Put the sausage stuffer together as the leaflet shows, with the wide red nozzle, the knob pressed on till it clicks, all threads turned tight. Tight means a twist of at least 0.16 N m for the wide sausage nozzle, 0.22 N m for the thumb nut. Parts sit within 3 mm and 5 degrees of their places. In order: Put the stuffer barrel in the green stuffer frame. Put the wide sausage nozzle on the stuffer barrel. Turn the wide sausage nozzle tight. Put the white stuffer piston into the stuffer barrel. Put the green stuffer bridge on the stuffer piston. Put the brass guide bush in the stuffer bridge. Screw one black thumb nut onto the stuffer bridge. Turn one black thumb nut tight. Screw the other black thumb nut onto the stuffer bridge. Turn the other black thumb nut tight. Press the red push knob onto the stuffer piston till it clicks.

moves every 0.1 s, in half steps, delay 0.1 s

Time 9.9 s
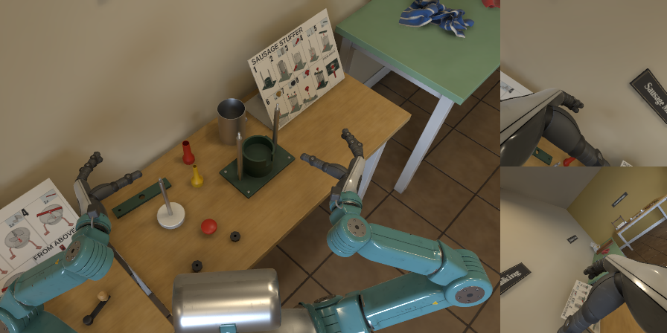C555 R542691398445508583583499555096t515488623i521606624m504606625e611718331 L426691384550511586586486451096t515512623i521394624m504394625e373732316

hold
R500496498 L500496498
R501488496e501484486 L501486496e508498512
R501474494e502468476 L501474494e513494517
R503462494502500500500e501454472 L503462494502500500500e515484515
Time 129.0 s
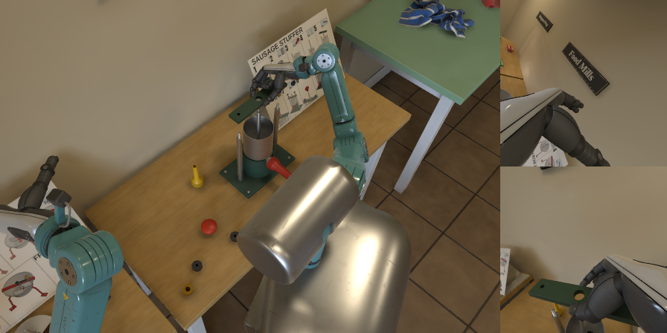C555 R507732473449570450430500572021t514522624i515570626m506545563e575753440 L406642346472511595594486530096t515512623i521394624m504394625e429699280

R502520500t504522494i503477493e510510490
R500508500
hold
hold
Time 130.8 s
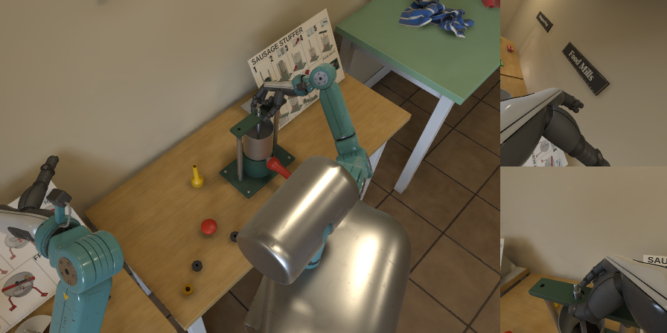C555 R507748472448570451431500573021t515522624i516570626m506545563e577762432 L406642346472511595594486530096t515512623i521394624m504394625e429699280

R500508500
R500510500
R500510500
R500510500
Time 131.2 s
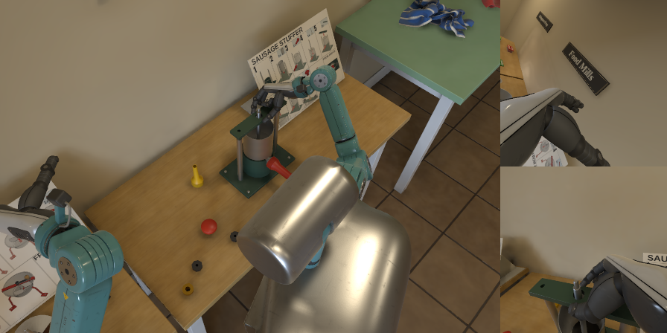C555 R507750472448570451431500573021t515522624i516570626m506545563e577762431 L406642346472511595594486530096t515512623i521394624m504394625e429699280

R500510500
R500508500
R500508500
R500510500
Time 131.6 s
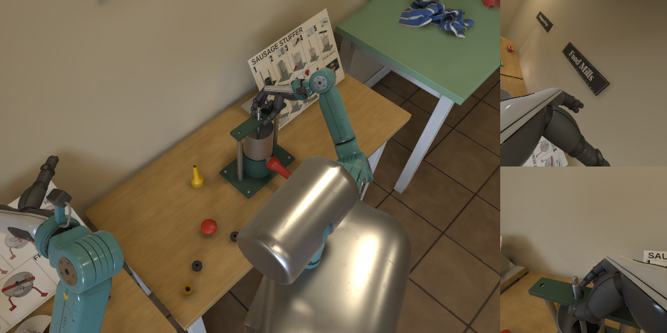C555 R507752472448570451431500573021t515522624i516570626m506545563e577763430 L406642346472511595594486530096t515512623i521394624m504394625e429699280

R502510500
R502508500
R500508500
R500510500
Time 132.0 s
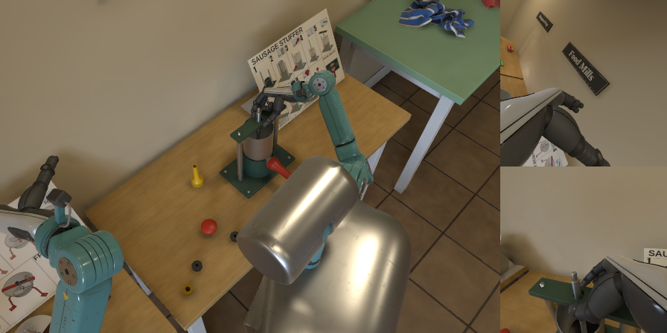C555 R507754473448570451431500573021t515522624i516570626m506545563e577764429 L406642346472511595594486530096t515512623i521394624m504394625e429699280

R500508500
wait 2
Rt503518496i502482495
R500498500t501506499i501494499
R502498500t500499500i500501500
R502494500t500499500i500501500
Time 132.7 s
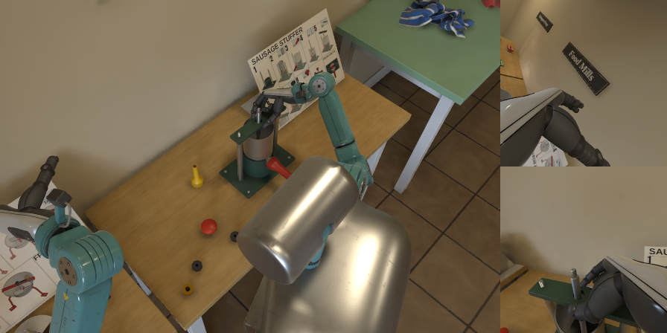C555 R507755473448570451431500573023t515520624i516572626m506545563e577765428 L406642346472511595594486530096t515512623i521394624m504394625e429699280

R507486505t500498500i500501500
R512474510t500498500i500502500
R517464517t500495500i500506500m500500502
R521454520t500491500i500510500m500499506
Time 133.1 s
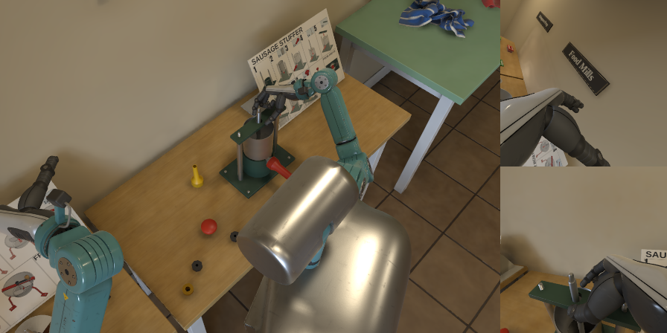C555 R509750475448570451431500573027t515518624i516575626m506545563e578762431 L406642346472511595594486530096t515512623i521394624m504394625e429699280

R522450522t500487500i500514500m500500506
R523452521t500487500i500513500m500500506
R519460518m500500506
R514470513
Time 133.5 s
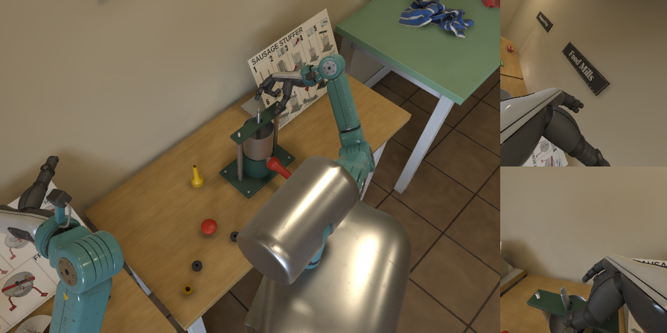C555 R514741479448570451431500573049t515503625i515590626m506544571e578756437 L406642346472511595594486530096t515512623i521394624m504394625e429699280

R507482507
hold
R500500500
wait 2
R500496500 L502494500
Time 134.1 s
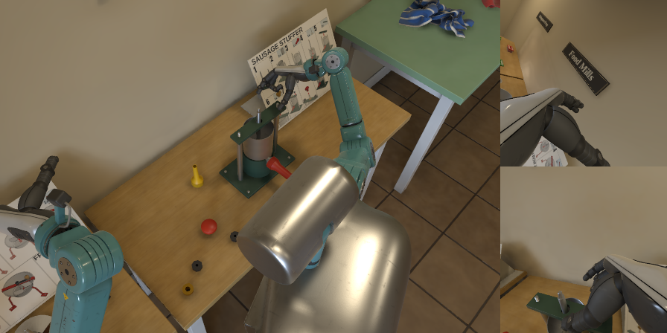C555 R515739480448570451431500573051t515502624i515591626m506544574e579754438 L406642346472511595594486530096t515512623i521394624m504394625e429699280

R500484500e500484500 L502482498e506494523
R502466500502500500500e502466498 L504466499e511484537
R502452498e502454498 L504452499e515472539
R502444498e504448503 L502444498e517460538
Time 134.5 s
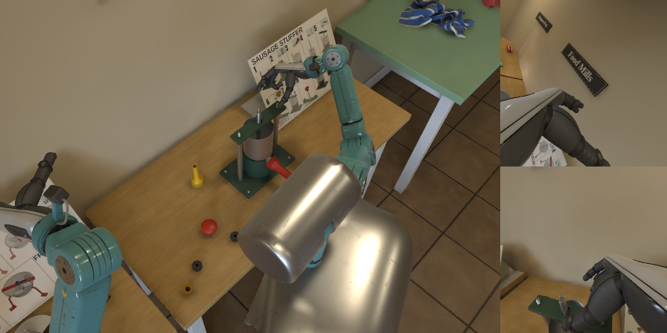C555 R515734480448570451431500573051t515502624i515591626m506544574e579748438 L406637345472511595595486529096t515512623i521394624m504394625e431695286

R500448500e504450503 L500448500e516460532
R500454502e502454502 L498454502e516464525
R500458502e502456500 L498458502e514468521
R500458500e502456498 L498460502e514468521
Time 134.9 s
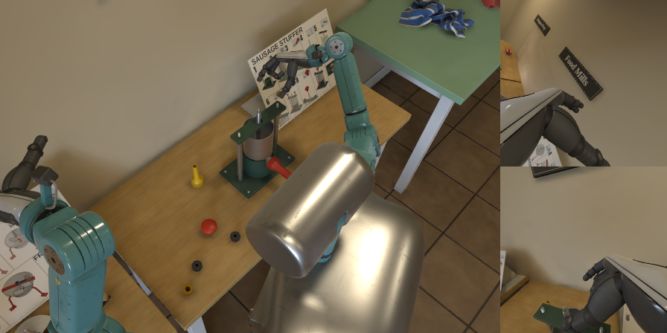C555 R515723480448570451431500573051t515502624i515591626m506544574e579738439 L406626345472511595595486529096t515512623i521394624m504394625e434687291

R498460500e502456498 L498460502e516470525
R498468500e503460496 L498468502e517478528
R498482502e501474494 L498484502e515490529
Le510502522
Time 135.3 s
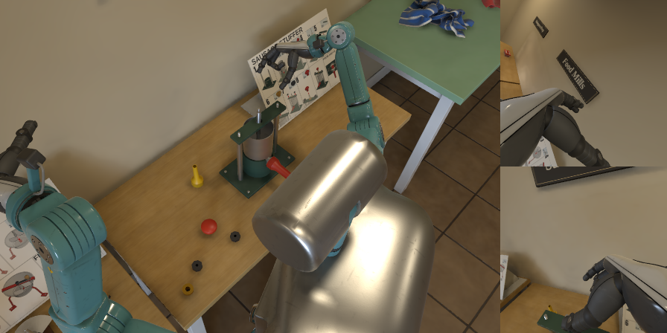C555 R515715480448570451431500573051t515502624i515591626m506544574e580730438 L406619345472511595595486529096t515512623i521394624m504394625e438682297

hold
hold
hold
L500498500
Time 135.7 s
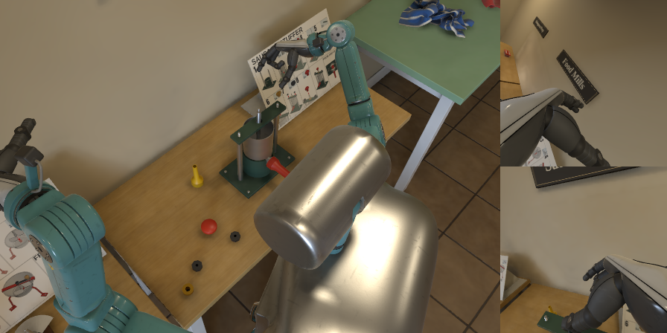C555 R515716480448570451431500573051t515502624i515591626m506544574e580730438 L406619346472511595594486530096t515512623i521394624m504394625e438683298

R499502496498500498500t500496500i500505499
R486510485499498496500t500490500i500510499
R473518472499498494500
R457526455498498487500
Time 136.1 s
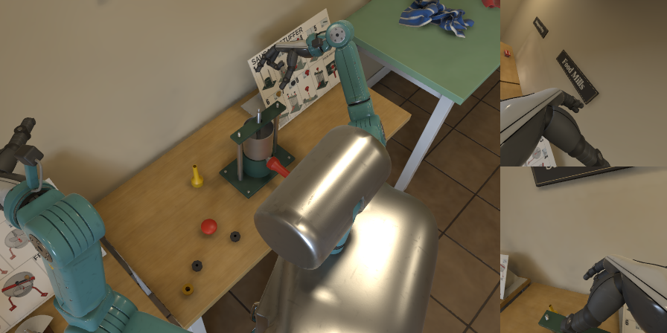C555 R513717478450571451431502572062t515494625i515599625m506544574e580731437 L406619346472511595594486530096t515512623i521394624m504394625e438683298

R444532443499500484500
R433536435499500482500
R430538430497502481500
R430542426497502483500
